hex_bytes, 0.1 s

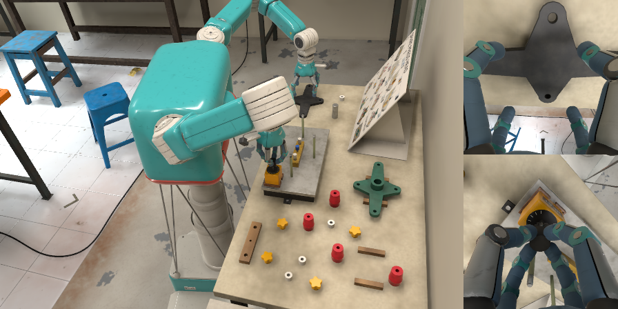R 18 849 928, -1 100 -3, 35 3 94, 15, tips 0 -15 123, 13 0 123, 0 14 123, -15 0 123. L 184 927 1418, -1 100 0, 51 1 -86, 95, tips 0 54 123, 54 0 123, 0 -54 123, -54 0 123. Base. Camera 983, -8 66 75, 99 13 0

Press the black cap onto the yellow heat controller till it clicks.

80580781E8268107FFFEE8008008008008008008008008008008008008008008008008008003EB800800800800800800800800800800800800800800800
